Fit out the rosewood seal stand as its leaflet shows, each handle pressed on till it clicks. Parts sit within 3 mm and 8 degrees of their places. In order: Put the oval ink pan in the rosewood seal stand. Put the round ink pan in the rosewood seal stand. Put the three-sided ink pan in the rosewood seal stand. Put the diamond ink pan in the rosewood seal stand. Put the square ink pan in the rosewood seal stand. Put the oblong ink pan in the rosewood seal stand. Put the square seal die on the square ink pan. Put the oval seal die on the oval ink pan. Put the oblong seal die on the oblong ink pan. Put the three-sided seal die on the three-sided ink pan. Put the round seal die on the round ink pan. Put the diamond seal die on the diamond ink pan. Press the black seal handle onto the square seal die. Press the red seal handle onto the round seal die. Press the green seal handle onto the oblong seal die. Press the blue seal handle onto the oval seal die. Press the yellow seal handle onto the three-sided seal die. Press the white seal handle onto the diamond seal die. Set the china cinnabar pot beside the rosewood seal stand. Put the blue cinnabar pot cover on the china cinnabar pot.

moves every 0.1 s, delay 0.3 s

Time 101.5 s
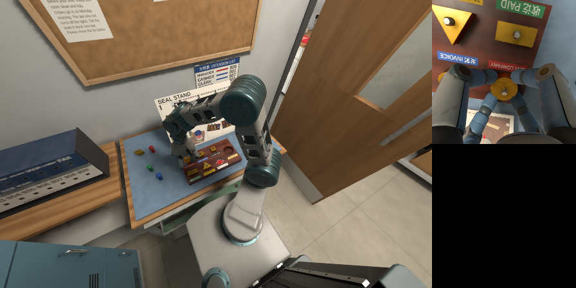C552 R462660347500600500401500512035t500473657i528500657m500527657r473500657e517555323 E474552

Rt500501500i499500500m500501500r499500500
Rt500498500i502500500m500502500r498500500
R500498500t500496500i504500500m500504500r496500500
R499488501t500496500i504500500m500504500r496500500
R496477501r497500500
R485473503500503500500t500498500r498500500
R472477506500507500500i501500500
R458487510500510500500t500499500r499500500e471511511
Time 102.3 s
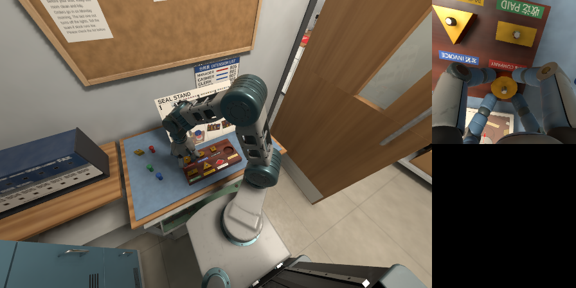C552 R462658347500600500401500512043t500469657i531500657m500531657r469500657e518554323 E474552

R450496512500511500500
R446500512500512500500
R445501512500513500500
R446500512500513500500
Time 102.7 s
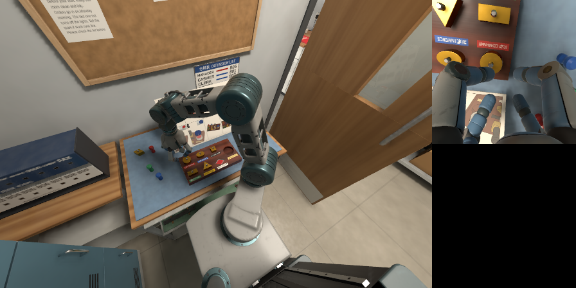C552 R451649349500600500402500521046t500467658i533500658m500533658r467500657e512555324 E474552

R446500513501512501500
R445501513501512501500
R446501512501513501500
R446503512501513501500
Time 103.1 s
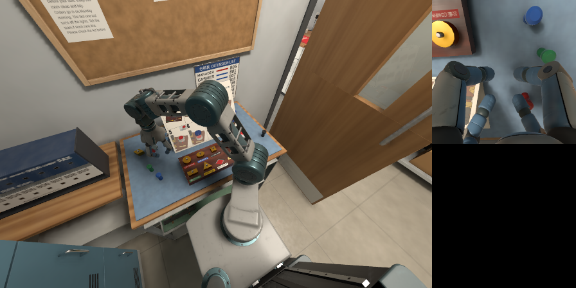C552 R428649355501600499408501539047t500467658i533500658m500533658r467500657e492563330 E474552

R449507512501512501500
R459514509501509501500
R472518506501506501500
R486512503
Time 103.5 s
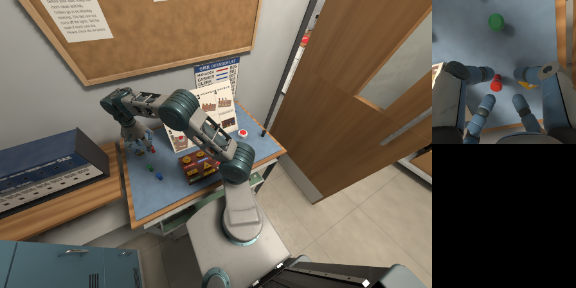C552 R404649360501600499417501555047t500467658i533500658m500533658r467500657e470572334 E474552

R496505502
hold
hold
R500512500t500505500i495500500m500495500r505500500e501508502
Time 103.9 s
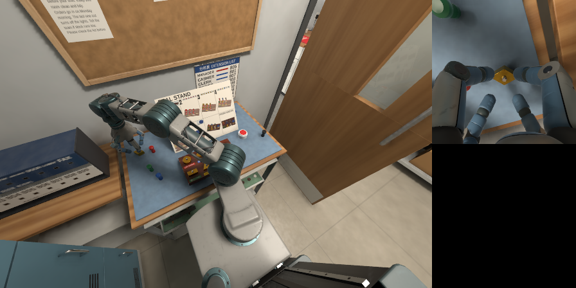C552 R392655363501600500423501563047t500467658i533500658m500533658r467500657e457581335 E474552

R501524500e500511503
R501526501t500505500i495500500m500495500
R500519500t500505500i495500500m500495500r505500500
R500510500t500505500i495500500m500495500r505500500
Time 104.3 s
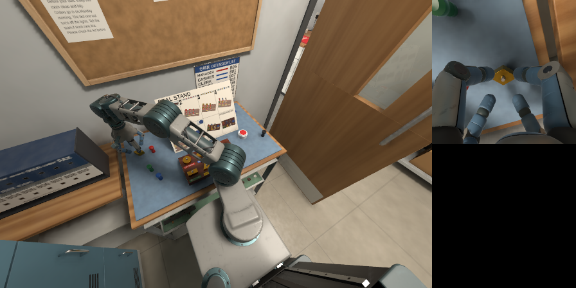C552 R391657363500600500423500563046t500468658i533500658m500532658r467500657e458582336 E474552

R501503500t500505500i495500500m500495500r505500500
Rt500505500i495500500m500495500r505500500
Rt500499500i495500500m500495500r505500500
Rt500503498i496500498m500495498r504500498
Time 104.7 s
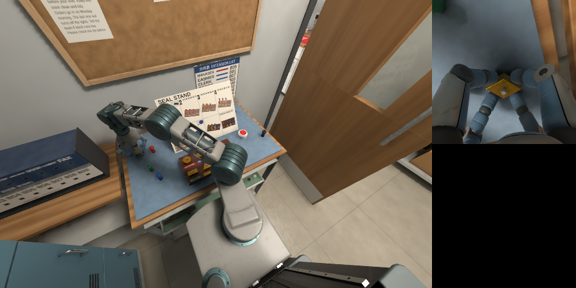C552 R392666363500600500422500563032t500474658i526500658m500526658r474500657e457585336 E474552

Rt500509496i488500494m500488494r511500495
Rt500514493i481500489m500481489r518500490
Rt500515493i479500488m500479488r520500489
R500497500i479500489m500479489
R501486500t500513494i480500490
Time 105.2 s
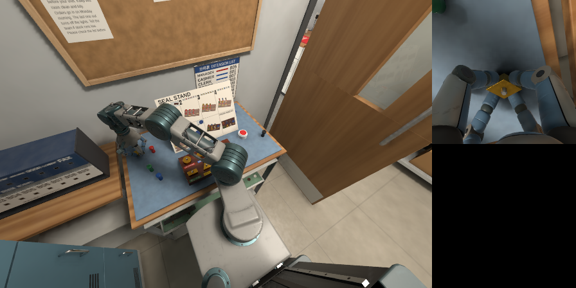C552 R392666363500600500423500563027t500477657i523500658m500523658r477500657e457585336 E474552

R503473500500499500500
R513463498
R525462496500498500500
R540474494500496500500
